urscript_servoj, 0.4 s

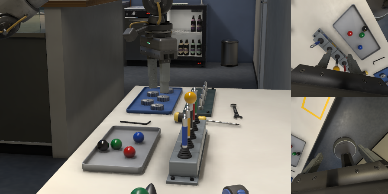R joints 129 -2 -104 94 -71 38 -172, 456 19 272, 0 0 -100, 0 -100 0, 110. L joints -41 139 20 90 -57 35 28, 525 495 198, 0 0 -100, -99 17 0, 50. Torso joints 666. Camera 1467 -194 456, -80 55 -24, 57 82 -1
servoj([2.2524, -0.0417, -1.8238, 1.6361, -1.2350, 0.6609, -3.0093]) # right
rq_move(0) # right
servoj([-0.7107, 2.4272, 0.3542, 1.5748, -1.0018, 0.6022, 0.4832]) # left
rq_move(138) # left
set_torso([0.666])

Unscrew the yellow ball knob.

servoj([-0.6990, 2.4498, 0.2358, 1.4521, -0.9627, 0.6958, -0.5350]) # left
